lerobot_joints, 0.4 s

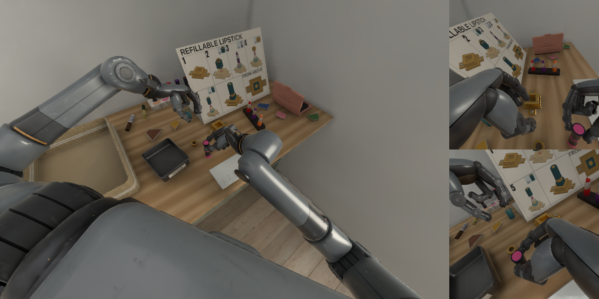R joints 26 15 -55 122 26 -65 84, 401 200 69, -32 74 -59, 95 27 -18, 7, tips 17 29 123, 25 61 125, 6 45 65, -14 42 57. L joints -16 76 21 114 -79 59 -172, 458 284 138, -5 -43 -90, -98 17 -3, 33, tips 17 -22 124, 26 -71 125, 6 -71 124, -13 -40 66. Torso joints 547. Base. Head 22 54. Camera 118 27 492, 55 22 -81, 37 -93 0
{"right_j1.pos": 25.7, "right_j2.pos": 15.0, "right_j3.pos": -54.9, "right_j4.pos": 121.7, "right_j5.pos": 25.6, "right_j6.pos": -64.5, "right_j7.pos": 84.4, "right_grip.pos": 8, "right_thumb_x.pos": 16.5, "right_thumb_y.pos": 29.1, "right_thumb_z.pos": 123.5, "right_index_x.pos": 24.8, "right_index_y.pos": 61.1, "right_index_z.pos": 124.8, "right_middle_x.pos": 5.6, "right_middle_y.pos": 44.8, "right_middle_z.pos": 64.6, "right_ring_x.pos": -13.5, "right_ring_y.pos": 42.5, "right_ring_z.pos": 57.4, "left_j1.pos": -16.5, "left_j2.pos": 75.9, "left_j3.pos": 21.1, "left_j4.pos": 113.8, "left_j5.pos": -78.9, "left_j6.pos": 58.9, "left_j7.pos": -172.1, "left_grip.pos": 34, "left_thumb_x.pos": 16.9, "left_thumb_y.pos": -22.1, "left_thumb_z.pos": 123.5, "left_index_x.pos": 25.7, "left_index_y.pos": -71.3, "left_index_z.pos": 124.6, "left_middle_x.pos": 5.6, "left_middle_y.pos": -71.4, "left_middle_z.pos": 124.2, "left_ring_x.pos": -13.1, "left_ring_y.pos": -40.1, "left_ring_z.pos": 66.2, "t1.pos": 546.5, "forward.pos": 0.0, "left.pos": 0.0, "turn_left.pos": 0.0, "pan.pos": 21.6, "tilt.pos": 54.0}

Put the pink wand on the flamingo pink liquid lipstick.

{"right_j1.pos": 25.5, "right_j2.pos": 15.1, "right_j3.pos": -55.1, "right_j4.pos": 121.4, "right_j5.pos": 25.4, "right_j6.pos": -64.1, "right_j7.pos": 84.2, "right_grip.pos": 12, "right_thumb_x.pos": 15.8, "right_thumb_y.pos": 26.6, "right_thumb_z.pos": 123.5, "right_index_x.pos": 24.8, "right_index_y.pos": 63.6, "right_index_z.pos": 125.0, "right_middle_x.pos": 5.6, "right_middle_y.pos": 44.3, "right_middle_z.pos": 64.0, "right_ring_x.pos": -13.3, "right_ring_y.pos": 41.8, "right_ring_z.pos": 57.0, "left_j1.pos": -16.4, "left_j2.pos": 75.9, "left_j3.pos": 21.1, "left_j4.pos": 113.8, "left_j5.pos": -78.9, "left_j6.pos": 58.9, "left_j7.pos": -172.0, "left_grip.pos": 34, "left_thumb_x.pos": 17.0, "left_thumb_y.pos": -22.0, "left_thumb_z.pos": 123.5, "left_index_x.pos": 26.0, "left_index_y.pos": -70.9, "left_index_z.pos": 124.6, "left_middle_x.pos": 5.6, "left_middle_y.pos": -71.5, "left_middle_z.pos": 124.2, "left_ring_x.pos": -13.3, "left_ring_y.pos": -40.2, "left_ring_z.pos": 66.0, "t1.pos": 546.5, "forward.pos": 0.0, "left.pos": 0.0, "turn_left.pos": 0.0, "pan.pos": 21.7, "tilt.pos": 54.0}
